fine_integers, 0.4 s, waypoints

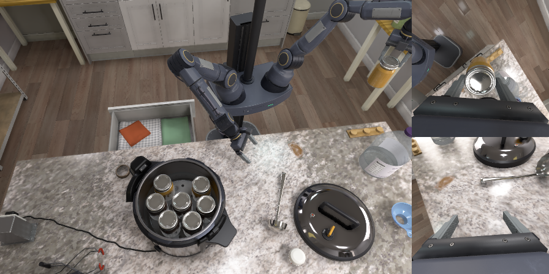R 471 -212 97, 44 50 -74, 74 -67 0, 104. L 429 418 432, 3 2 -100, 83 56 3, 69. Base. Camera 1009 -633 1168, -53 19 -82, 34 94 -1
47109,-21192,9711,-24538,-10916,-9381,10369,42923,41825,43248,14628,27624,406,6929,0,0,0

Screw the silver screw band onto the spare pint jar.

47057,-21152,9777,-24533,-10924,-9391,10369,42832,41787,43463,14617,27617,421,5981,-701,-7267,-2102
